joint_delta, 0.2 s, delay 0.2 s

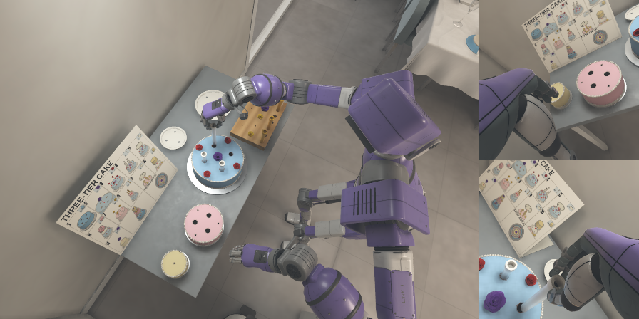R joints 78 24 -39 93 37 -86 24, 611 -102 982, 0 0 -100, 97 26 0, 15, tips 14 30 124, 24 59 126, 6 60 125, -11 43 56. L joints -36 74 58 139 59 -64 40, 371 341 982, 0 0 -100, -100 0 0, 96, tips 15 12 123, 21 -106 124, 4 -106 125, -13 -107 122. Torso joints 443. Base. Camera 464 466 1901, 1 -44 -90, -98 -20 8

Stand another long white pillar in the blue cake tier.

R486496494487488523497485t503519494i498488496m500490495r500500500
